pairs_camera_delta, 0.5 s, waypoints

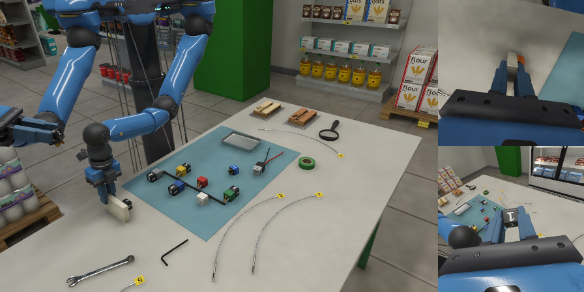R -382 -30 692, 97 17 20, 9 50 -86, 27. L -358 167 993, -2 89 46, 64 -35 69, 18. Base. Camera 693, -4 -85 -52

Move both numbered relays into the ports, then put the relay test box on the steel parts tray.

R: position x=+0 y=+0 z=+0 grip=-27 | L: position x=-1 y=-10 z=-6 rotation rx=-0.1 ry=-0.2 rz=-0.6 grip=-18 | base forward=+0 left=+0 turn_left=-0.1
